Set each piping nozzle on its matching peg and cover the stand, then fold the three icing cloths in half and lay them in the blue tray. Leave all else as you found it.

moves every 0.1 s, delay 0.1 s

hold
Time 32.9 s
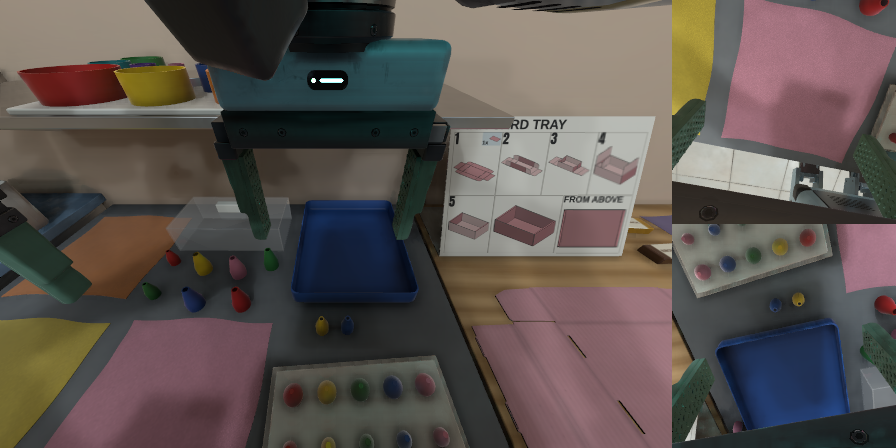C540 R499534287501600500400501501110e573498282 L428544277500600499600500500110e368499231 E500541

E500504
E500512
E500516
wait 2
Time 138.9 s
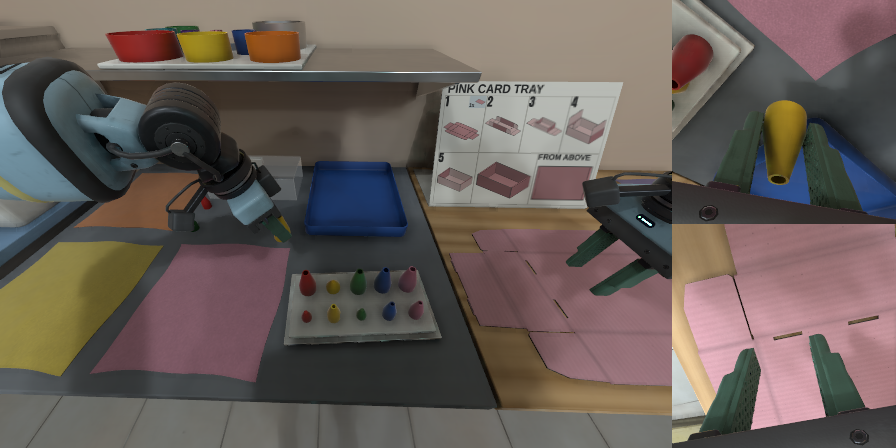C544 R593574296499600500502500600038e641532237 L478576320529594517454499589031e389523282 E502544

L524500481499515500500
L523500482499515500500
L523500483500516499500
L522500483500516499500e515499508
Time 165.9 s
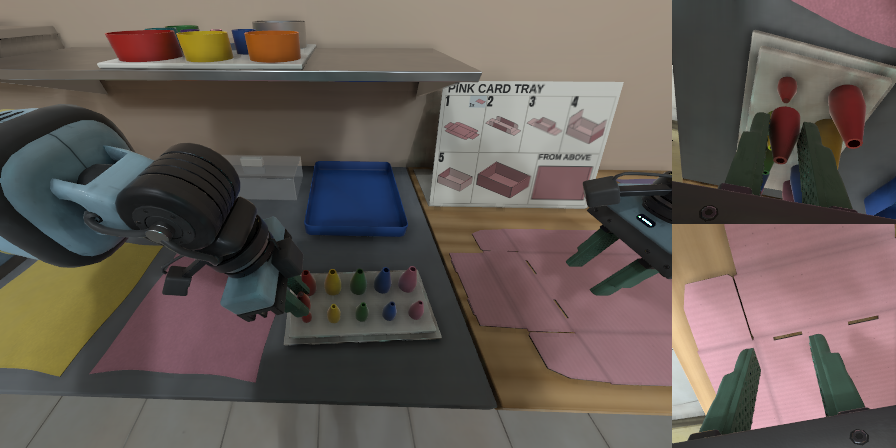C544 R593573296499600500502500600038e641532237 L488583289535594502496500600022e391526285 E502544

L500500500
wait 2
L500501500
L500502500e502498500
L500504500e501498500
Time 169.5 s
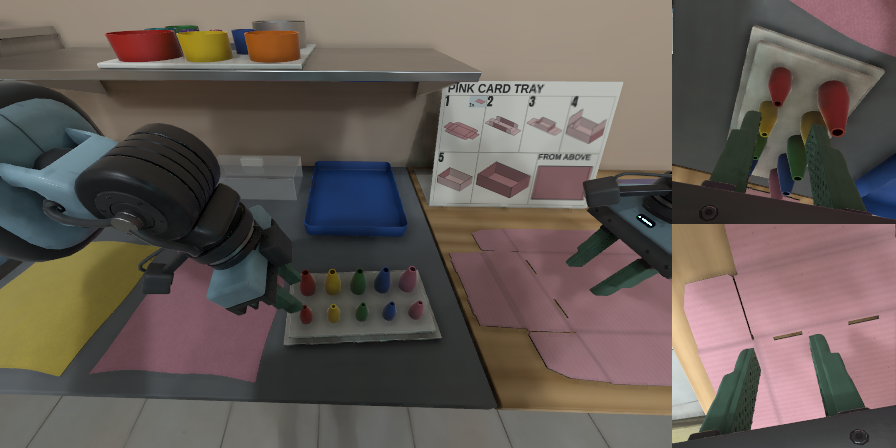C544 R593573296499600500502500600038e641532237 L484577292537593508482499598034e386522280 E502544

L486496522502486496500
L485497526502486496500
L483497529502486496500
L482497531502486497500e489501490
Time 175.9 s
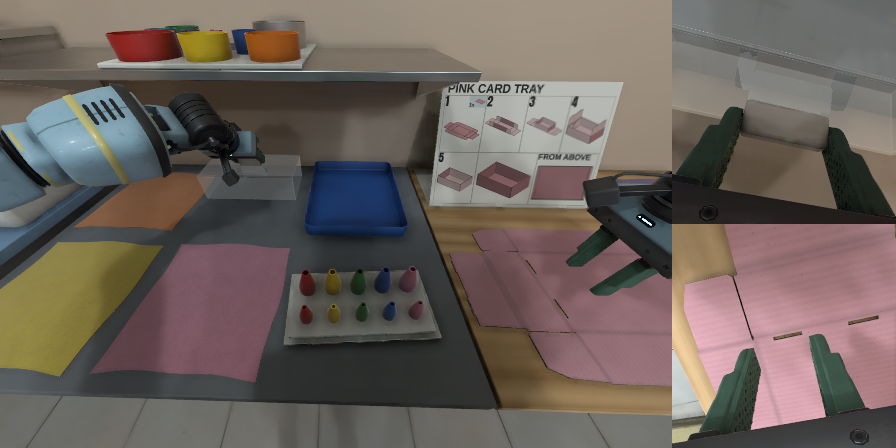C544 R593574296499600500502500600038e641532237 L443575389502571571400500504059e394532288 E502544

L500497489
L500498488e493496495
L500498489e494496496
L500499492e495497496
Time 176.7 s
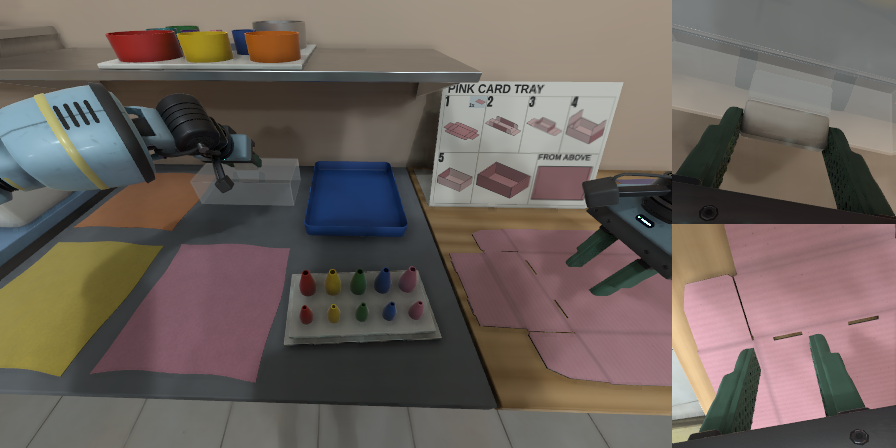C544 R593574296499600500502500600038e641532237 L443574382502571571400500504059e390531285 E502544

B499500500
B490500500
B477500500
B467500500
B467500499
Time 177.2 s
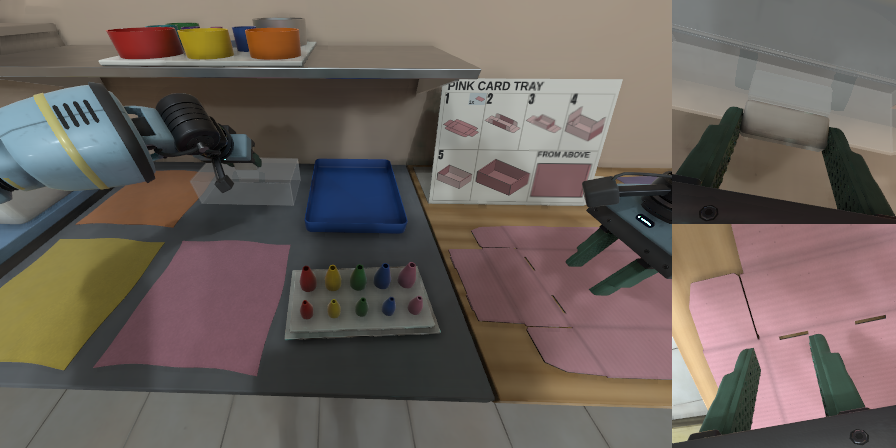C544 R593574296499600499502501600038e641532234 L443575382502571570400500504059e390531282 E502544

B479500499
hold
hold
hold
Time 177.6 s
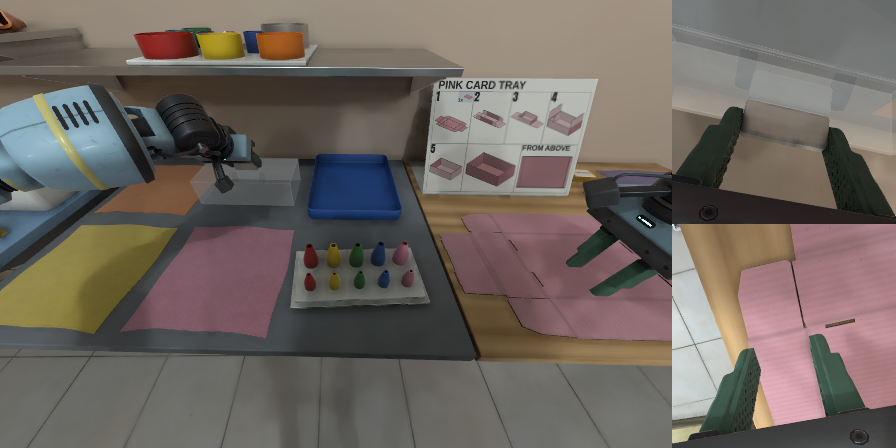C544 R593574296499600500502500600038e641532237 L443574382502570571400500504059e390531285 E502544

hold
hold
hold
hold
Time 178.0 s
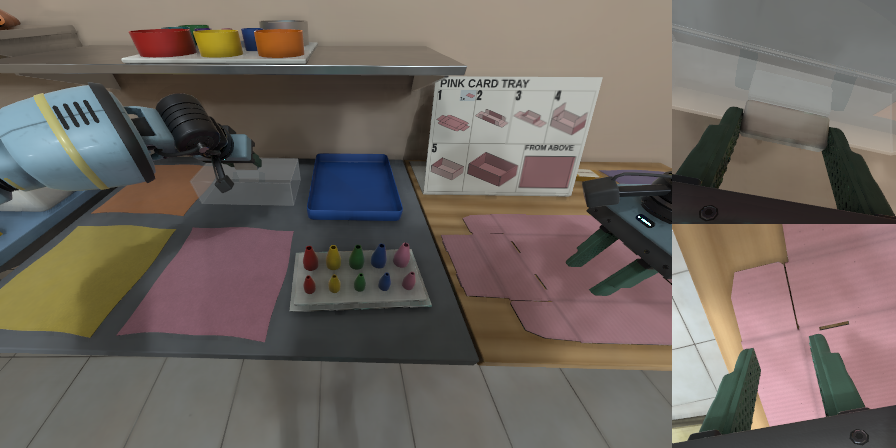C544 R593574296499600500502500600038e641532237 L443574382502570571400500504059e390531285 E502544

hold
hold
L500499493
L500499486
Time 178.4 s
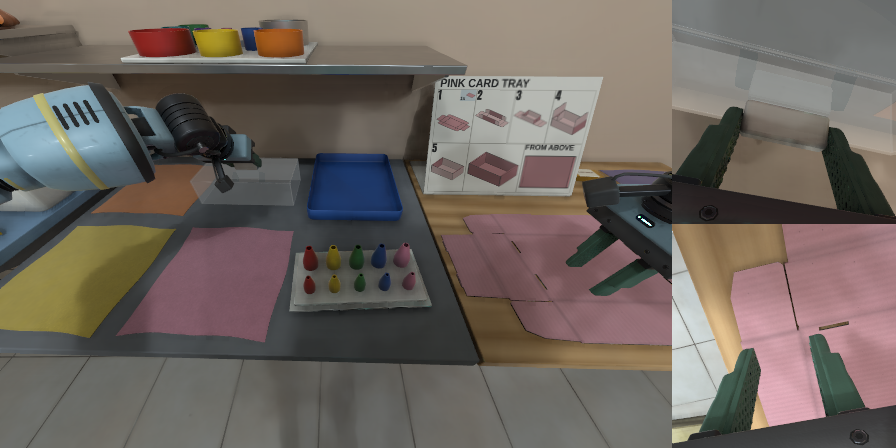C544 R593574296499600500502500600038e641532237 L443574382502571571400500504059e389531284 E502544

L501497479
L503496474
L503495471
L504494469
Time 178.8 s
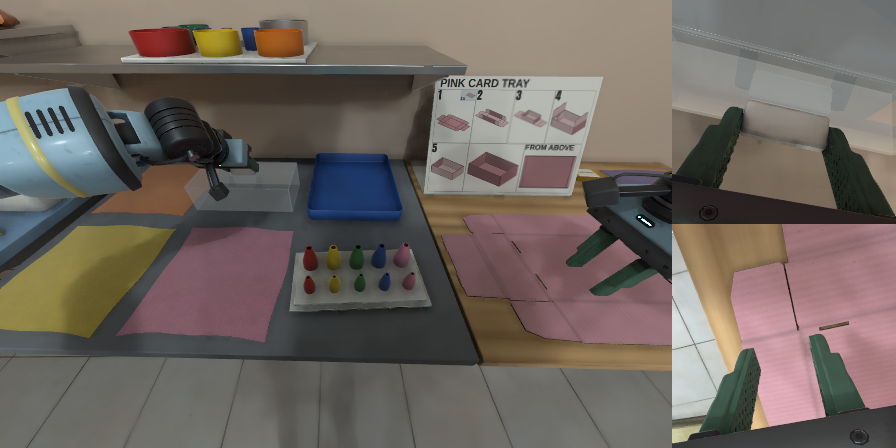C544 R593574296499600500502500600038e641532237 L443573372502570571400500504059e383530280 E502544

L505492470e489494489
L506490470e493490491
L508487470499499500500
L510483471
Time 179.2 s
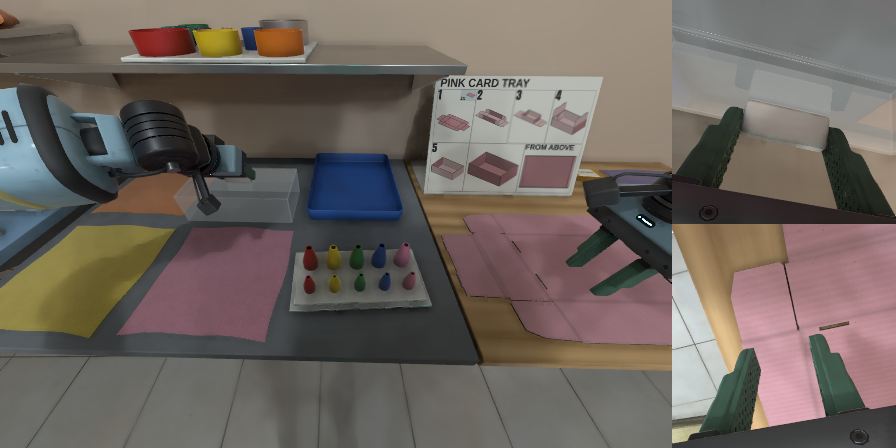C544 R593574296499600500502500600038e641532237 L446569358502570571400499503059e379527275 E502544

L511482472500499500500
L513481473
L514483475
L515487476500499500500
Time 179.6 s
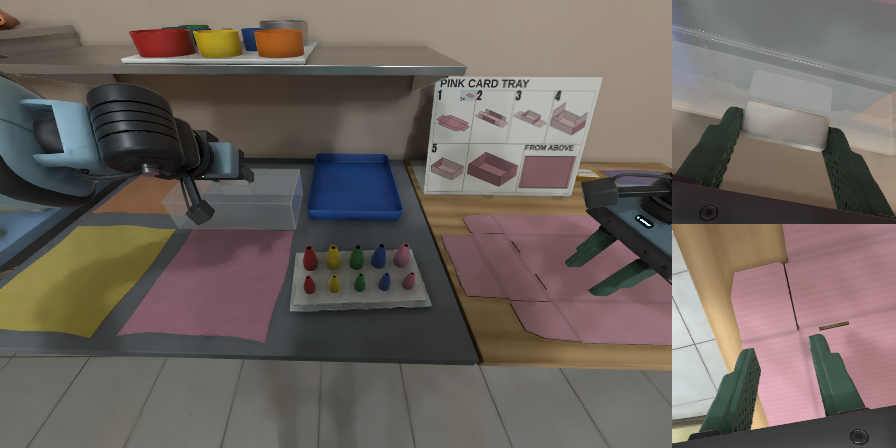C544 R593574296499600500502500600038e641532237 L450562346501570571400500502059e379523274 E502544

L516492478e509487503
L518496480500499500500
L521497482
L524498483
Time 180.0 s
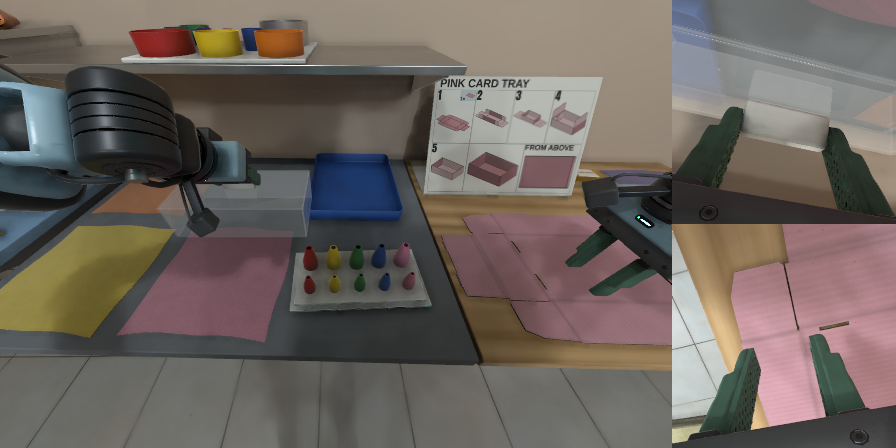C544 R593574296499600500502500600038e641532237 L458559336500570571400499500059e384519277 E502544

L527498483500499500500
L529499484
L530499485500499500500e528489514
L531499485e530487513
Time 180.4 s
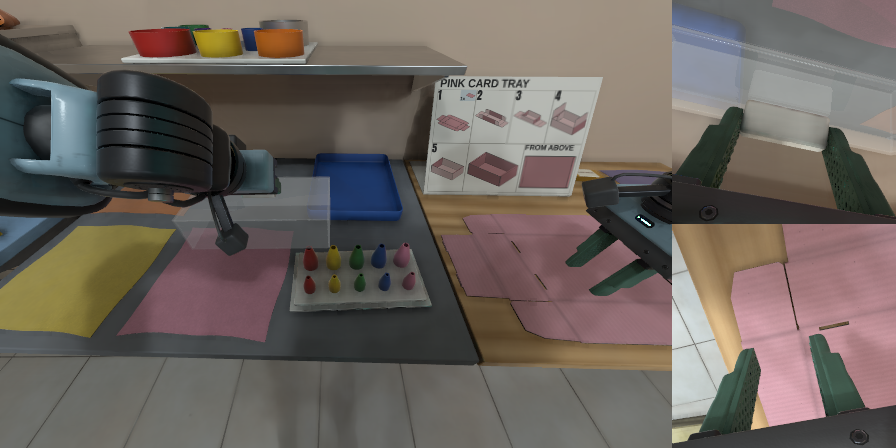C544 R593574296499600500502500600038e641532237 L470558329499570571400499499059e394515283 E502544

L532498485
L533498486500499500500
L533500486
L532500486
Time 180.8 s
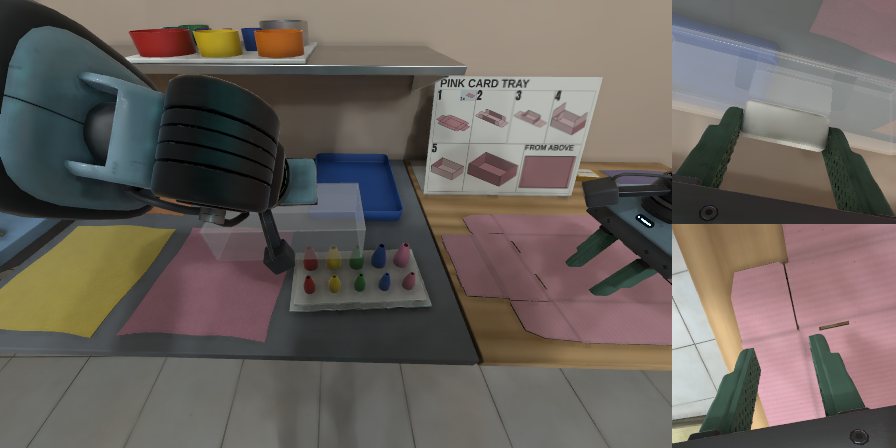C544 R593574296499600500502500600038e641532237 L484558322498570571400499497059e410511289 E502544

L530499487500499499500
L529500487e533493505
L530500487e534492503
L530500487500500500500
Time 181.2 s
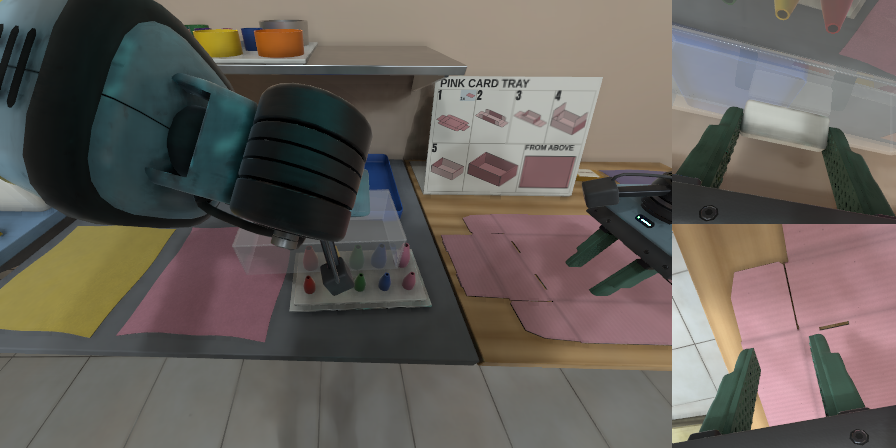C544 R593574296499600500502500600038e641532237 L497558316497570571400500496059e425508291 E502544

L527500489
L523500491500500500500
L517500494
L512500496
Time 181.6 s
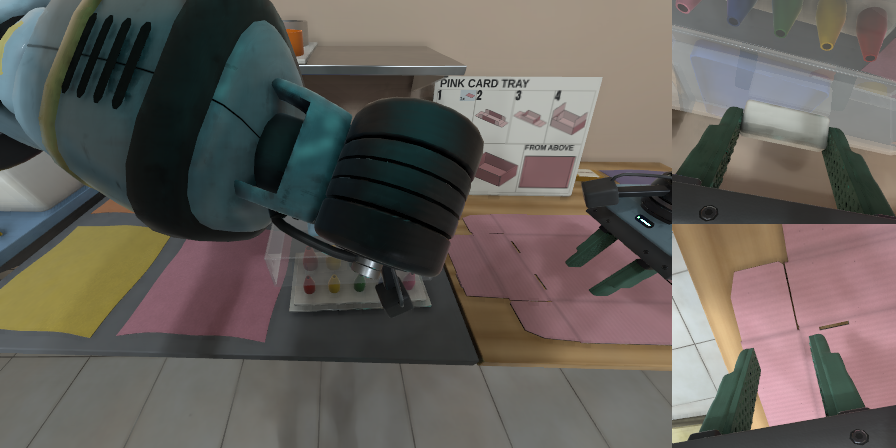C544 R593574296499600500502500600038e641532237 L508558312497571571400500496059e436508292 E502544

L506500498
L502500499
hold
hold
L500502500
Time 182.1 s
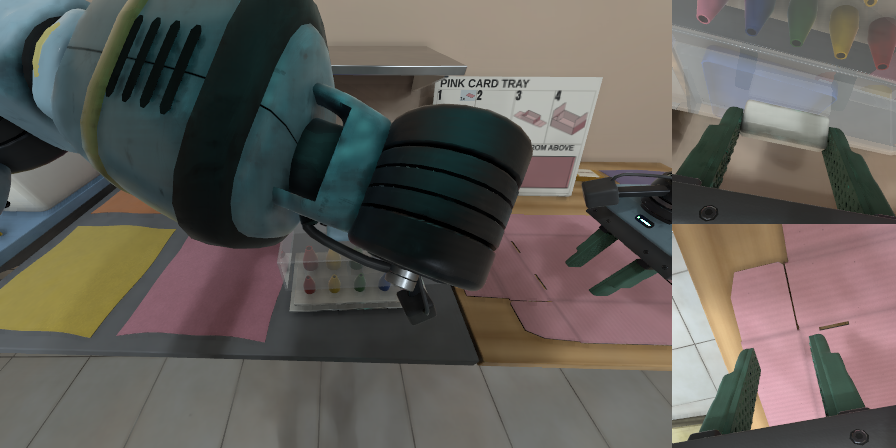C544 R593574296499600500502500600038e641532237 L511558311497570571400500496059e438508292 E502544

L500505500500499500500
L500509500
L500511500
L500513500
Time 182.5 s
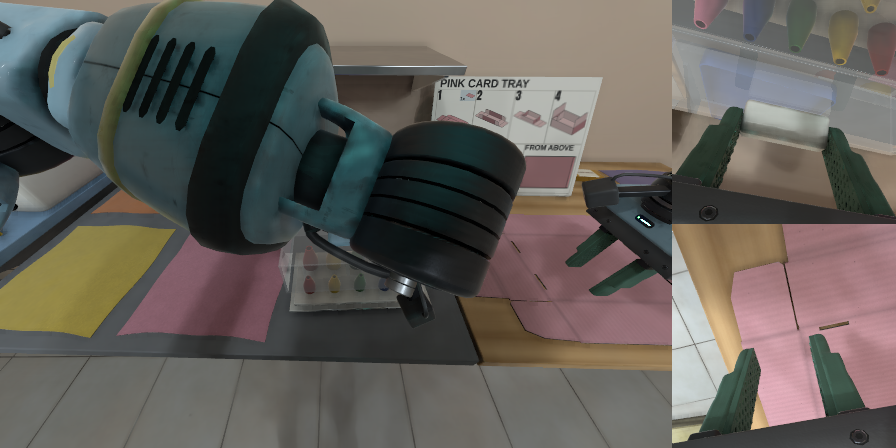C544 R593574296499600500502500600038e641532237 L511561311496571571400500495059e439510293 E502544

L500514500
L500514500
L500513500
L500512500e502503501
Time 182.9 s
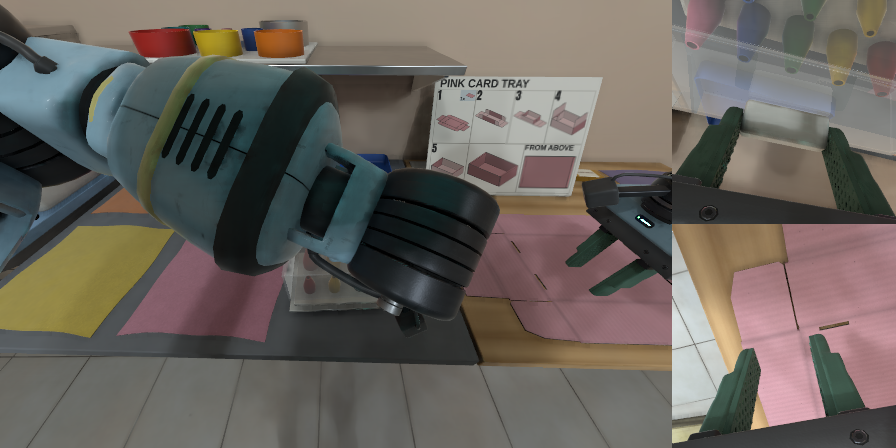C544 R593574296499600500502500600038e641532237 L511567311497571571400500495059e440513294 E502544

L499511499
L500508499
L500505500
L500503500
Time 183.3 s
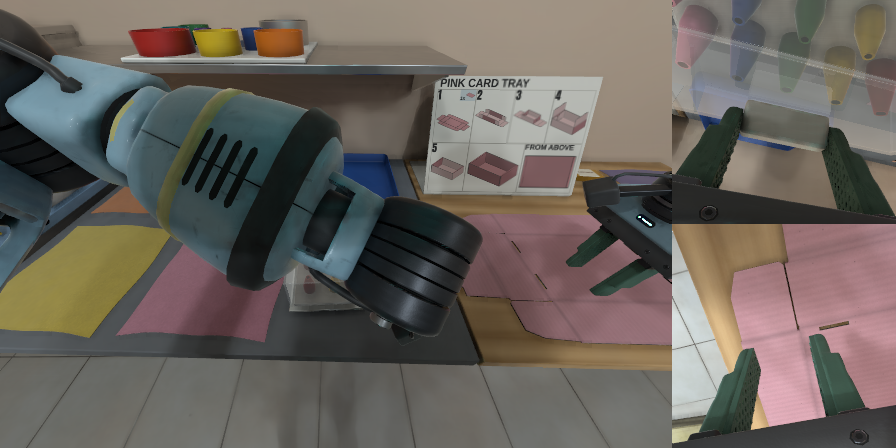C544 R593574296499600500502500600038e641532237 L511572311496571571400500495059e440514295 E502544

hold
hold
hold
L500499501
L500500502500501500500
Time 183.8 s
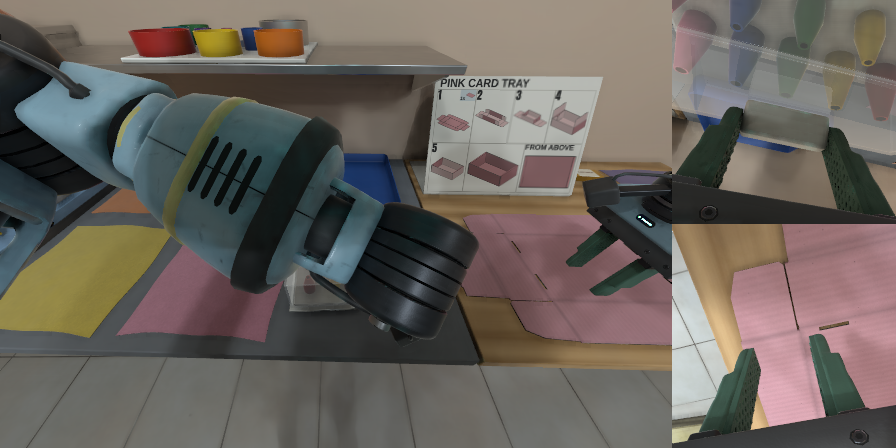C544 R593574296499600500502500600038e641532237 L511572311497571571400500495059e440514295 E502544

L500502502
L499503501
L499503501
L500503500
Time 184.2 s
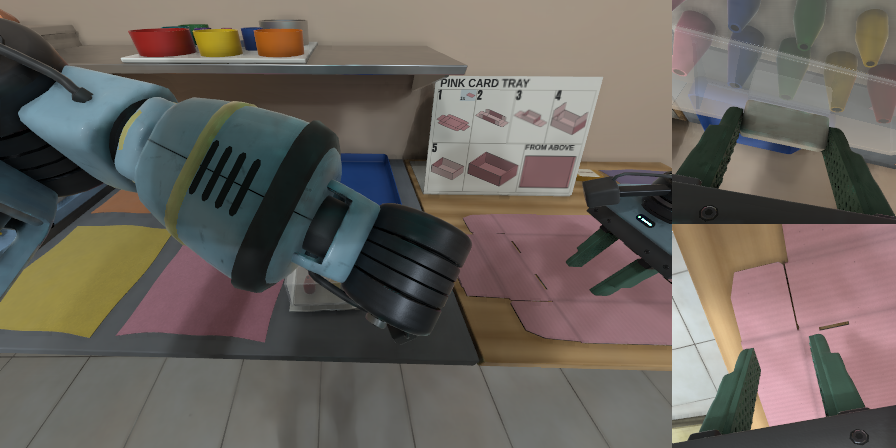C544 R593574296499600500502500600038e641532237 L510574312497571571400500496059e440515295 E502544

L500503500
L500503500
L500504500
L500504500
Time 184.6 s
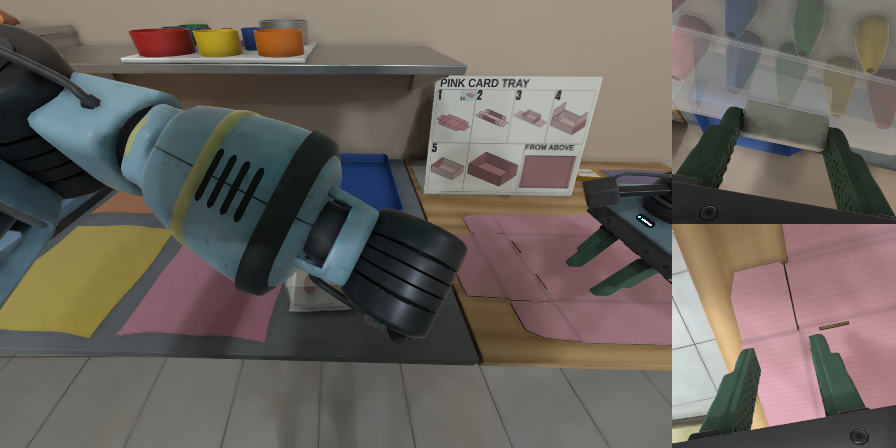C544 R593574296499600500502500600038e641532237 L511575312497571571400500496059e440516295 E502544

L500503500
hold
L500500500500500500500
hold
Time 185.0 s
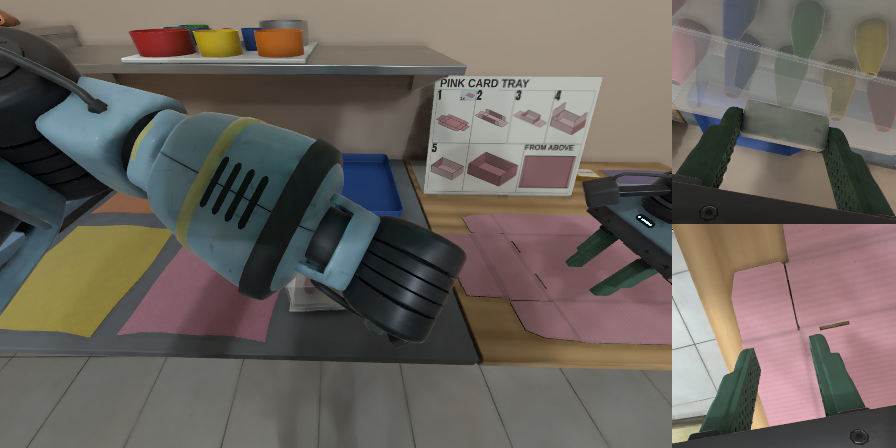C544 R593574296499600500502500600038e641532237 L511576312497570571400499496059e441516295 E502544

hold
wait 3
L500500500499500500517
hold
hold
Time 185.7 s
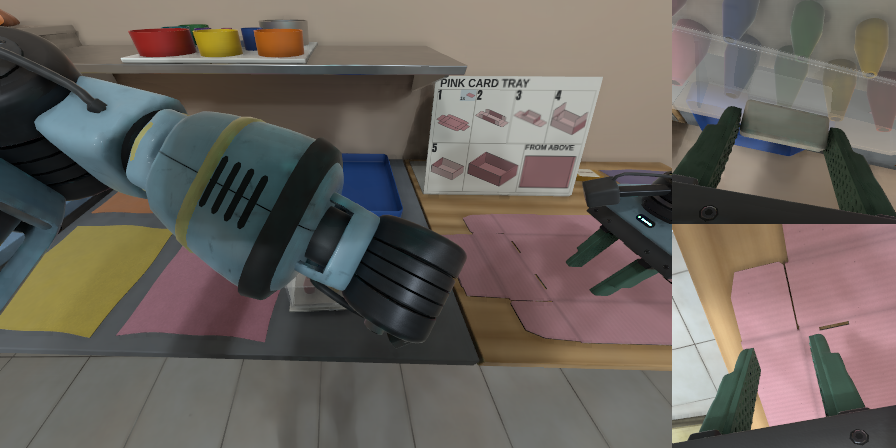C544 R593574296499600500502500600038e641532237 L511575312497571571400499496076e440516295 E502544

hold
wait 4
Re500507503
hold
Re500508503
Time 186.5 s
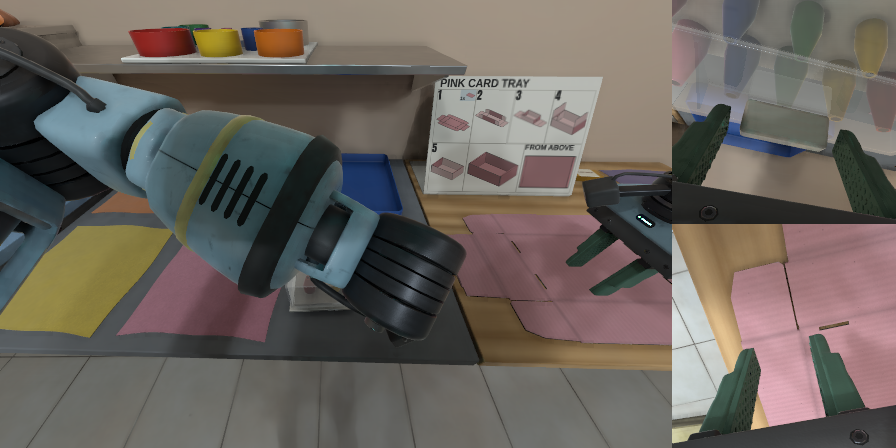C544 R593574296499600500502500600038e641534238 L511576312497571571400499496076e440516296 E502544

R500499500500500500512
R499498502e499504505 L500494497
R497493506e498502508 L499485493
R495490508 L497478489
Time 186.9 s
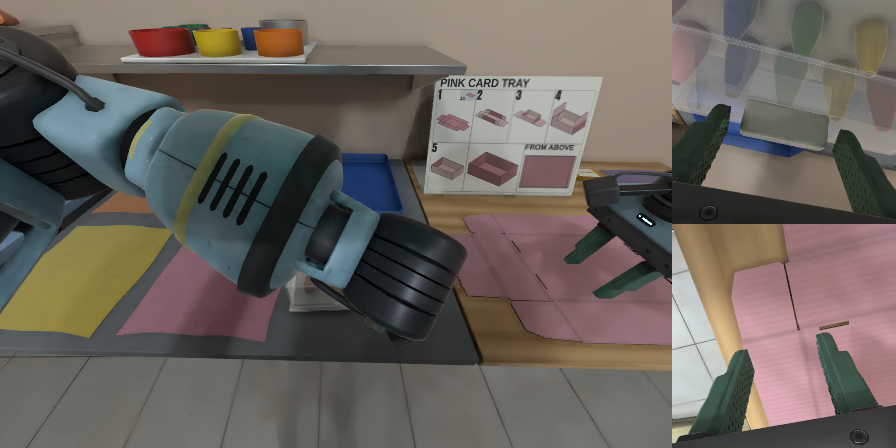C544 R593573297499600500502500600050e641536240 L510574311497571571400499496076e440515295 E502544

R492487511 L497475487
R490487513501502500500 L496480488499504502500
R489489513501504500500 L495489491497510505500
R487492513501507501500 L493495493495513507500
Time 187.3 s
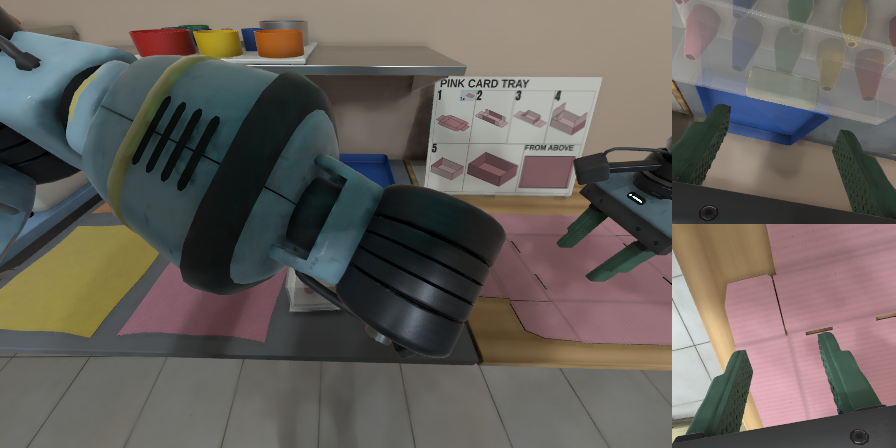C544 R590568302499600500504500600050e638534247 L509565306499571570400497501076e437510293 E502544

R486494513502509501500 L491497494495513508500
R486494513502509501500 L490497494495514508500
R486494512502509501500 L489497495495514508500
R485495512502509501500 L488497495495513508500
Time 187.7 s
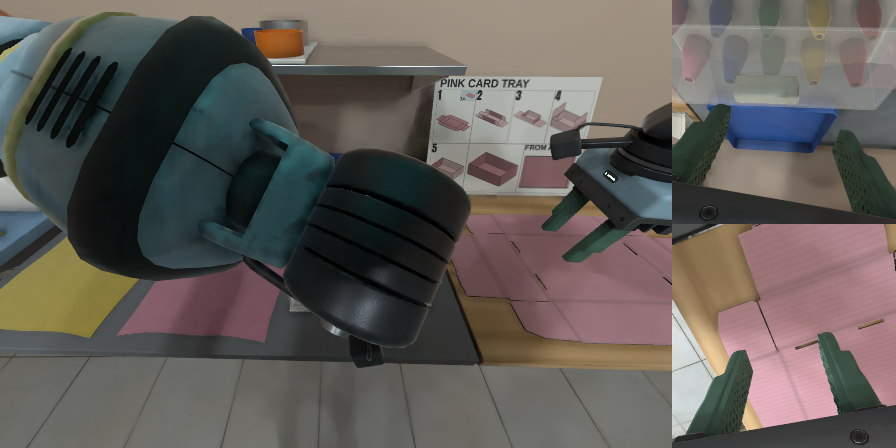C544 R584565307498600503517498599050e635532253 L505563303504577564404486522076e429509292 E502544

R485495512502509501500 L487498496495513508500
R484496512503509501500 L486498496495514508500
R484496511503510501500e491492512 L485498496495514507500e477500495
R483496511502510500500 L485498497496513507500e479498494
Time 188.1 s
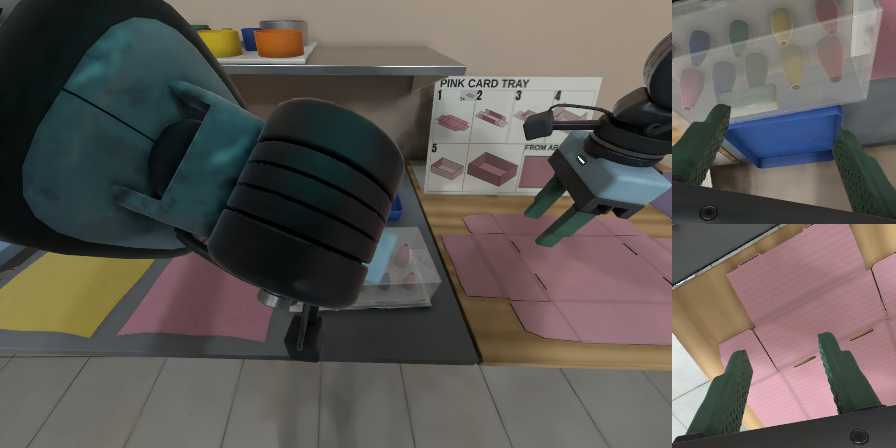C544 R577563313498600507531494595050e631530259 L499562301507582557413477543076e419509291 E502544

R483496510502509500500 L485499497496513508500
R483497510502509501500 L484500497495513508500
R483497510502509501500 L484500497495513508500
R482497509502509501500 L485500497495513508500
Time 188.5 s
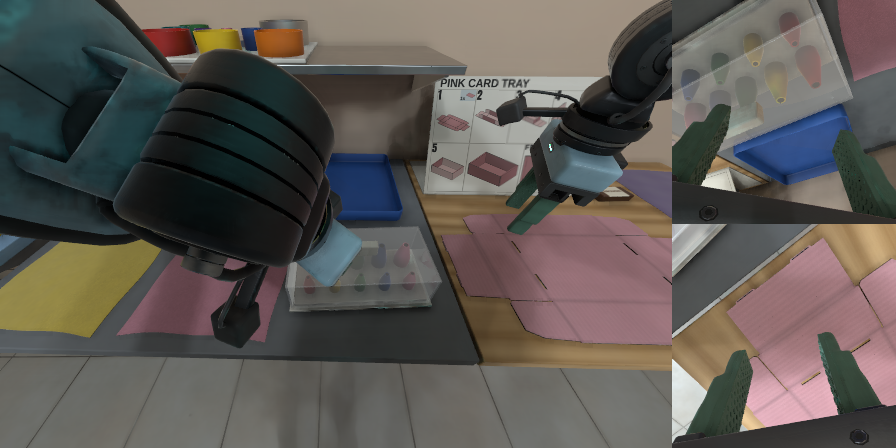C544 R569561317498600510545492589050e626527265 L492562300507587549427471562076e411510289 E502544

R481497508502509501500 L485500497495514508500
R481498508502509501500 L485499496495514508500
R481498507502509501500 L485500496495513508500
R481499506502509501500 L487500497495513507500
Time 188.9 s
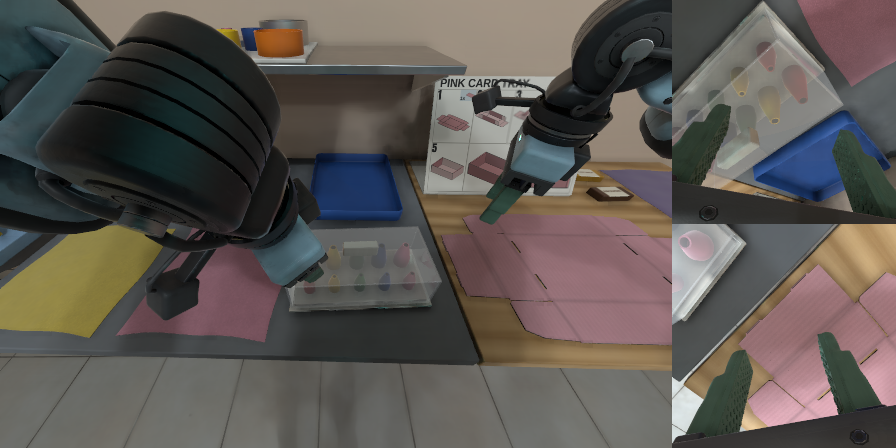C544 R561560321499599513557490582050e620526270 L485561298506591541445469578076e404512287 E502544

R481499505502509501500 L488500497496513507500
R480499504502509501500 L489500496496513508500
R480499503502510501500 L490501495495514508500
R480500502502509501500e488493508 L491501496496514507500e495500497
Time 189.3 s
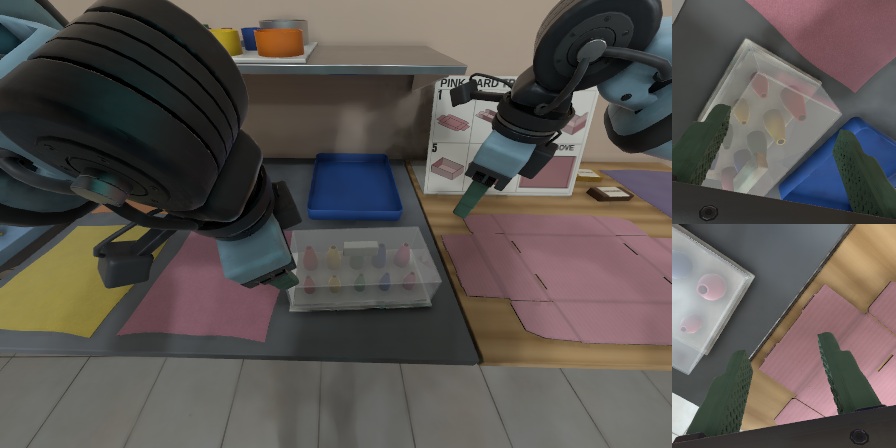C544 R552559323500599516568488572050e615524275 L480561297503594534467469589076e401513286 E502544

R479500501502508501500 L493501496497514505500e494501497
R478500500502508502500 L494500495498515504500e494502497
R478500500502508502500 L494501495498516503500
R476500500502508502500 L495502495498516503500
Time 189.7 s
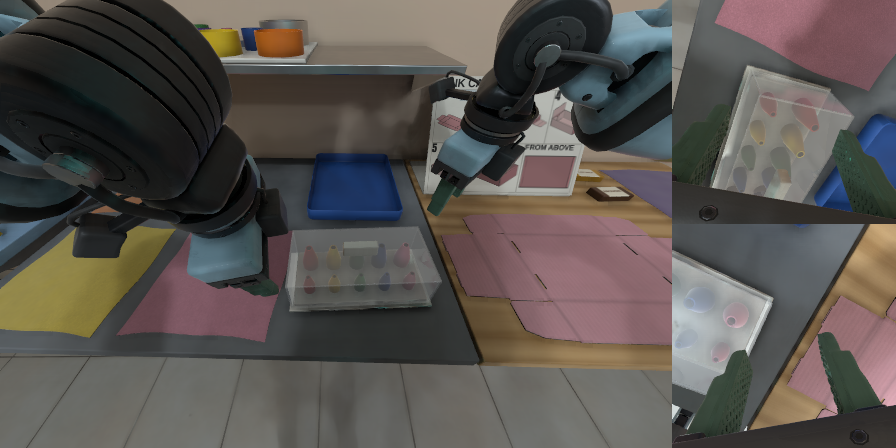C544 R543559323500598519577488562050e609522279 L477562295503596529490471595076e397514284 E502544

R475500500502508502500 L495502495498515502500
R475501500502508503500 L494502496498516502500
R474501500502507503500 L494502495499516503500
R474501500502507502500 L495503495499516503500
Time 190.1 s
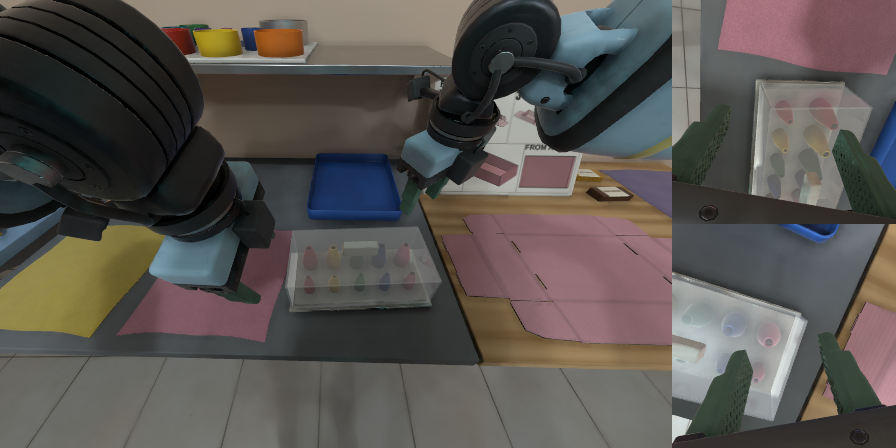C544 R532560324499598522585489552050e601520283 L474563293506597525515475596076e393517283 E502544

R474501500502508502500 L495503495498516502500
R473501500502508502500 L495504495498516502500
R472501500502508502500 L495504495498516503500e494503497
R472501499501508502500e477494507 L495504494498516503500
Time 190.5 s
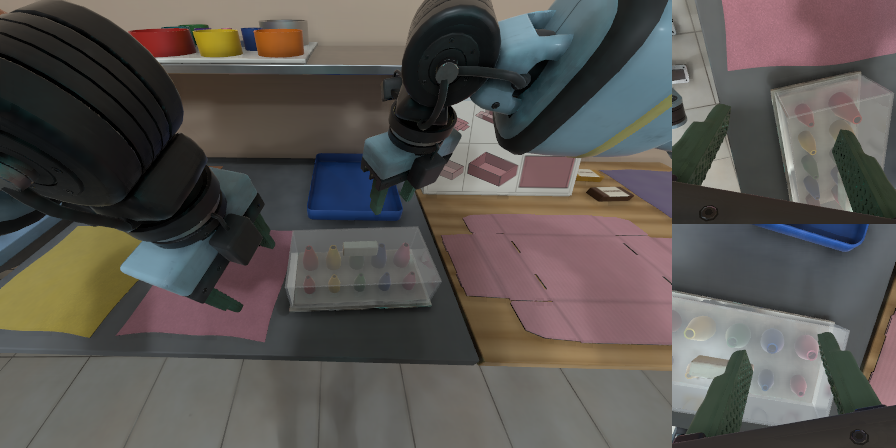C544 R520560324500597525591490541050e591519287 L472564290508598520539478589076e390520282 E502544

R473501499501507502500e477494506 L495505494498515502500
R473501500502507502500 L495505494499516502500
R474502500502508502500 L496505494499516503500
R474502500502508502500 L496506494498516503500
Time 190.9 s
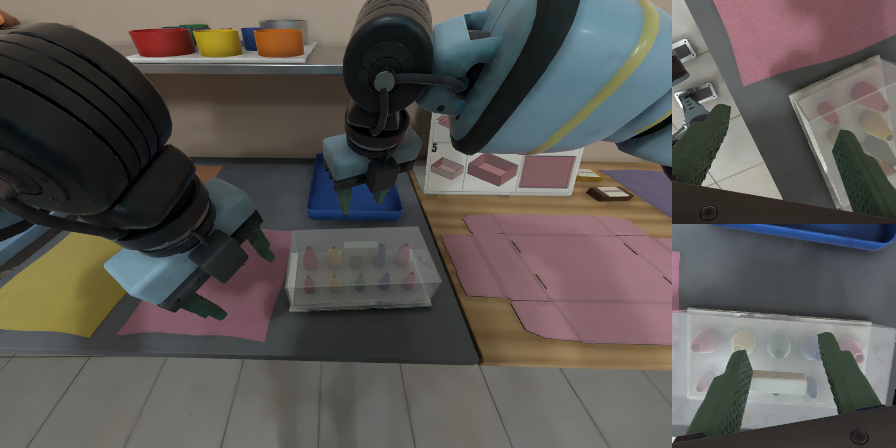C544 R508560323500596527595492529050e581517290 L470566288509598516561482577076e388523281 E502544

R474502501502508502500 L496506494498516503500
R474502501502508502500 L496506494498516502500
R475501500502507502500 L496507494498516502500
R476502500502506502500 L496507494498515503500
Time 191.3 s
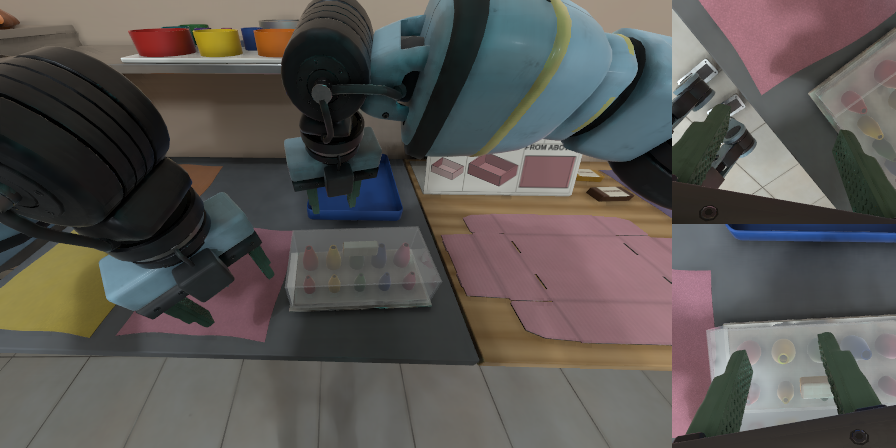C544 R496561324501595530598493517050e569516292 L468569285508599511579487560076e387526281 E502544

R477504501501505502500 L497507494499515503500
R477507501501505502500 L497507494499516502500e499503499
R476508501501505502500 L497508494498516502500
R476510500501505502500 L497508494498516503500
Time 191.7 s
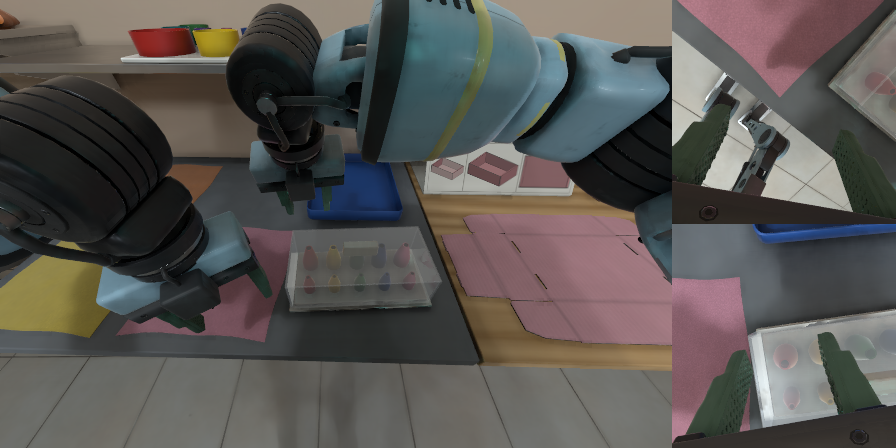C544 R486563324501595532600496509050e559517292 L467572282506600507591491540076e386528281 E502544

R477511501501505501500 L498508493498516503500
R478513501501504501500 L498508493498516503500
R477513501501504502500 L498508494498516502500
R479513501501504502500 L499508494498515502500
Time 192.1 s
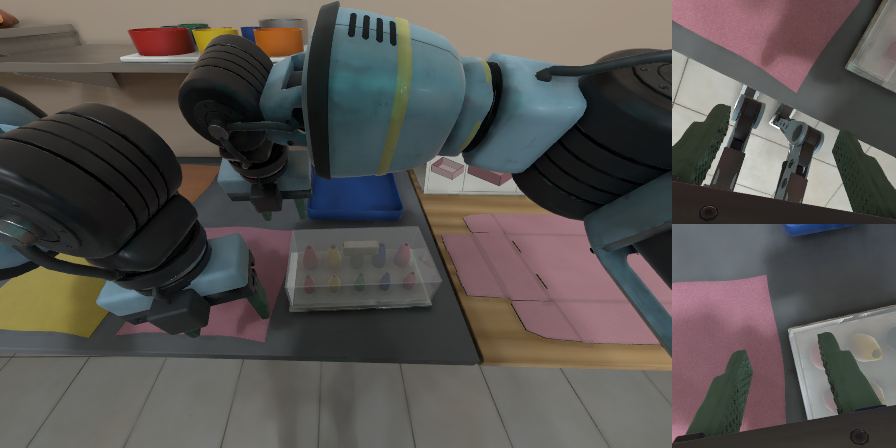C544 R476568324502594533600498502050e549520292 L466575279503600502599496516076e387531283 E502544

R482512501501504501500 L499507495499513502500
R486510500501503501500 L499506496499510502500
R490506500501502501500 L499505497499507501500e501500501
R494503500 L500503498500504501500
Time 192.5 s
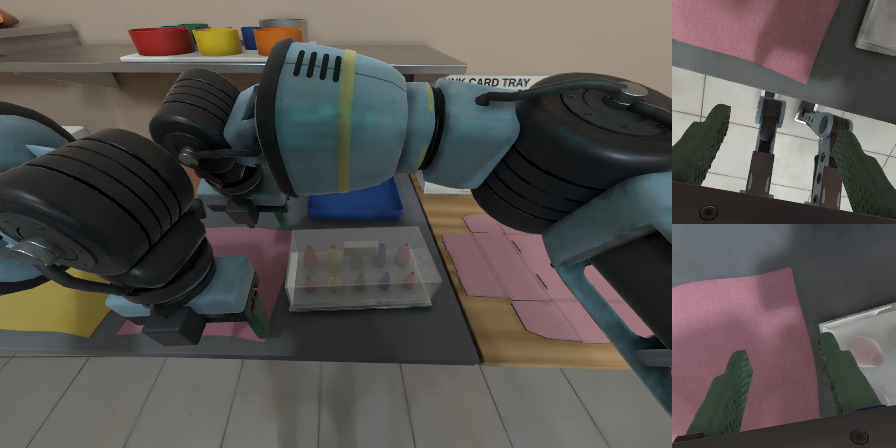C544 R468573325502594534600500496050e543523291 L465578277501600500600499498076e388533284 E502544

R498501501500501500500
hold
R500500500
hold
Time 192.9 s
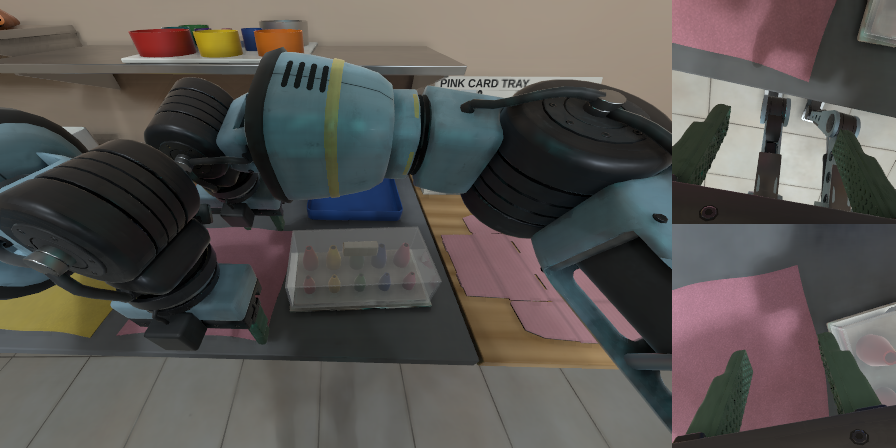C544 R467574325502594534600500495050e542523291 L465579277500600500600500496076e388533284 E502544

B501502500
B504508500
B509516500
B513524500
B515529500
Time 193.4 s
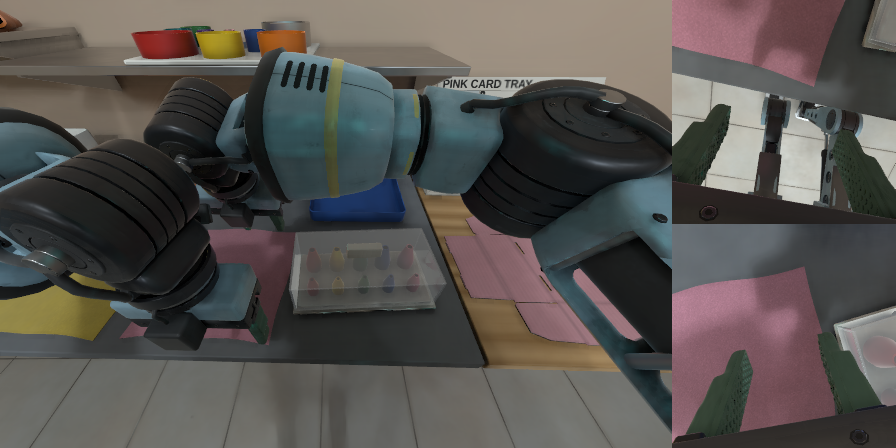C544 R467574325502594534600500495050e539523293 L465579277500600500600500496076e386533285 E502544

B516530500
B516530500
B515527499
B512522499
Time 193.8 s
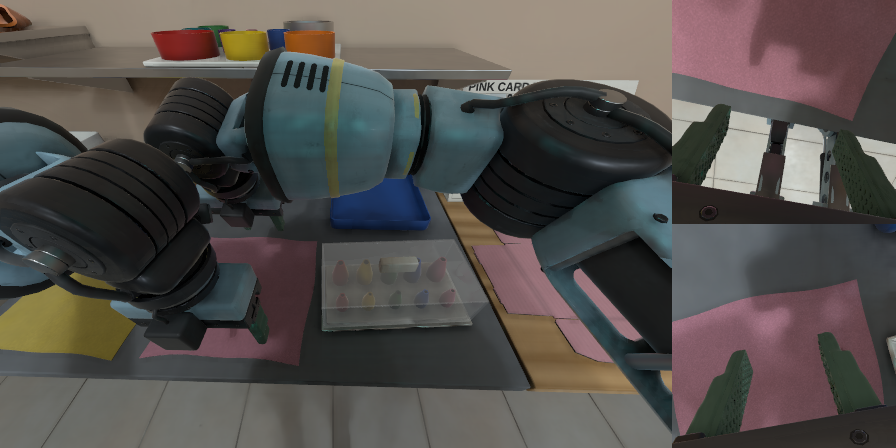C544 R467574325502594534600500495050e540523292 L465579277500600500600500496076e387533285 E502544

B509516500
B504508500
hold
hold
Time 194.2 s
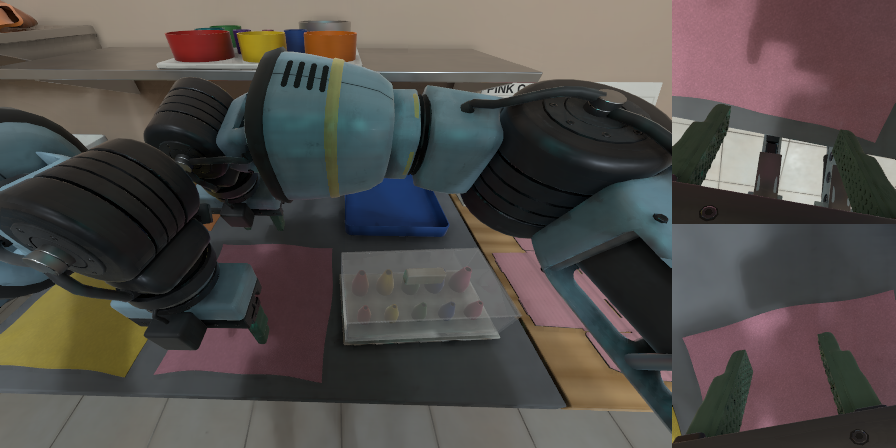C544 R467574325502594534600499495050e542523291 L465579277500600500600500496076e389533283 E502544

hold
hold
hold
hold
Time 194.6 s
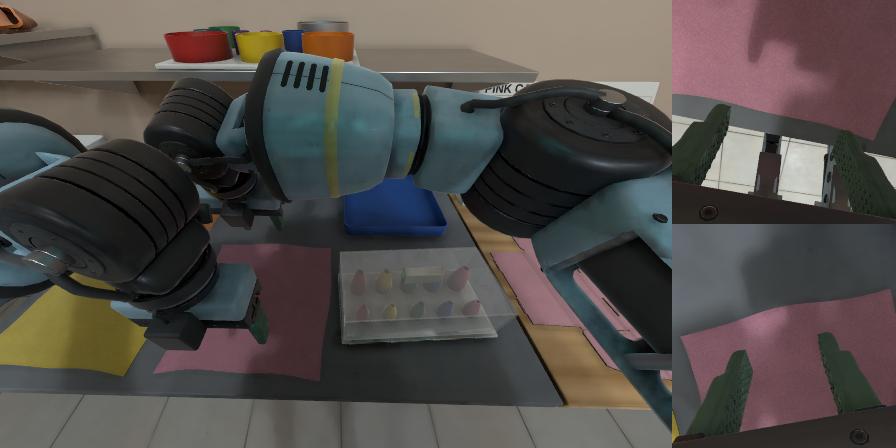C544 R467574325502594534600500495050e542523291 L465579277500600500600500496076e388533284 E502544

hold
R500503500 L500503500500500500474
R500508501 L499506500
R500512501 L499509500
R500515501 L499512500
